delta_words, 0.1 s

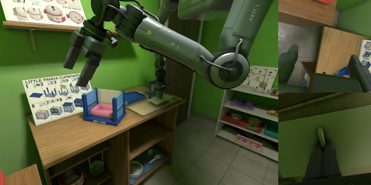R 194 441 1159, 6 100 6, -78 9 -62, 5. L -193 90 428, -51 86 0, -63 -37 68, 94. Base. Camera 500, 1 33 94, 100 -2 0

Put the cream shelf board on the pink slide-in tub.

R left 10 up 47 near 29 ccw 8 close 5 L away 1 B500500500
